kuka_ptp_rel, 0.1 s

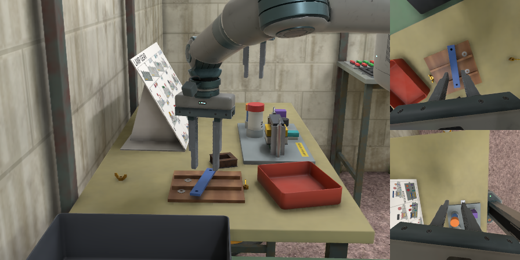R joints 99 78 -96 131 -87 91 -23, 425 -403 168, 0 0 -100, -97 23 0, 39. L joints 97 34 -114 106 -89 70 -33, 579 166 59, -1 0 -100, 97 -23 -1, 40. Torso joints 738. Base. Camera 562 1195 454, 4 -96 -29, -100 -4 0

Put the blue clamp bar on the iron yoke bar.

L: PTP_REL {A1 -0.06, A2 -0.01, A3 -0.02, A4 -0.02, A5 -0.06, A6 -0.04, A7 0.02}
